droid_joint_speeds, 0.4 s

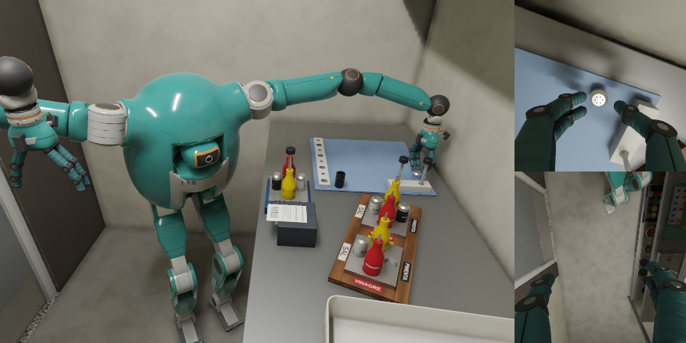R joints 116 126 -59 130 127 -107 -22, 271 -387 286, 0 0 -100, 50 87 0, 126, tips 0 -75 146, 12 74 147, -12 74 147. L joints 74 99 -84 42 -56 76 -60, 370 760 55, 0 0 -100, 95 -30 0, 38, tips 0 28 146, 12 -27 147, -12 -27 147. Torso joints 409. Base. Camera 1045 -288 707, -75 41 -53, 48 88 0

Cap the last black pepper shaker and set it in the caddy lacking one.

[0.00, 0.00, 0.00, 0.00, 0.00, 0.00, 0.00, 0.00, 0.000, 0.000, 0.000, 0.000, 0.000, 0.000, 0.000, 0.000, 0.000, -0.10, -0.06, -0.01, -0.02, 0.07, -0.09, -0.02, 0.69, 0.000, 0.000, 0.000, 0.000, 0.000, 0.000, 0.000, 0.000, 0.000, 0.000, 0.000, 0.000, 0.000]
